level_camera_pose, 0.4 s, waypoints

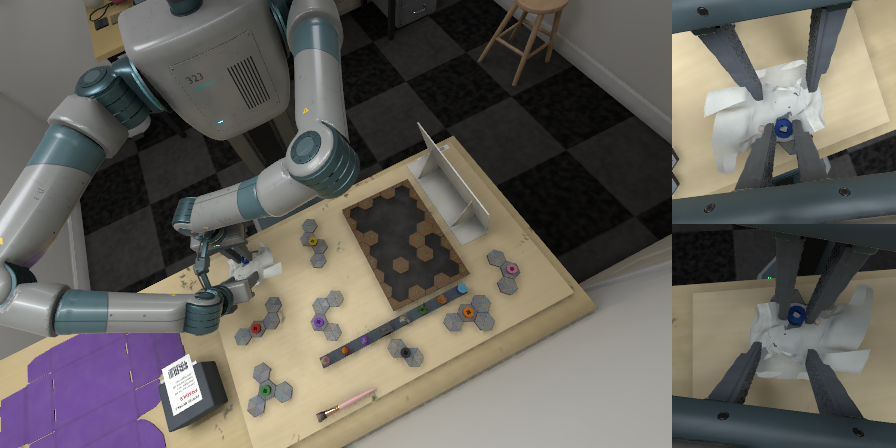R -386 834 194, -9 88 47, 98 0 19, 60. L -388 818 254, 2 100 -7, -98 1 -18, 23. Base. Camera 1700, -13 91 38, 99 14 0
R404708298491588547598500519060 L403705313502600493402501482023 B500500500

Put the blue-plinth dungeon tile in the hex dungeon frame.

R403710298491588546598500519060 L402704317501600495402500483000
